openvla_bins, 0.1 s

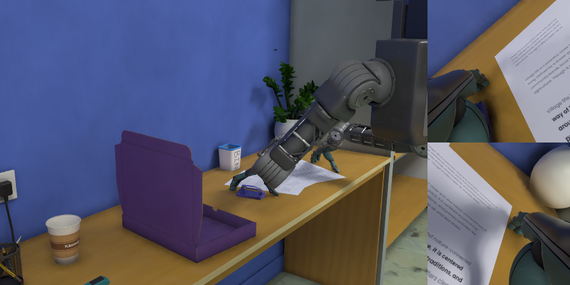R 485 116 2157, 15 94 31, -42 -22 88, 96, tips 13 -36 106, 21 130 107, 3 132 108, -13 131 104. L 153 194 1846, -6 99 11, 92 10 -39, 96, tips 14 37 106, 21 -131 107, 3 -131 107, -12 -131 104. Base. Camera 1374, -1 -97 -24

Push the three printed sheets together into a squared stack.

121 129 125 128 122 127 254 128 128 128 128 128 128 128 128 128 128 128 128 128 128 128 128 128 128 255 128 128 128 128 128 128 128 128 128 128 128 128 128 128 128
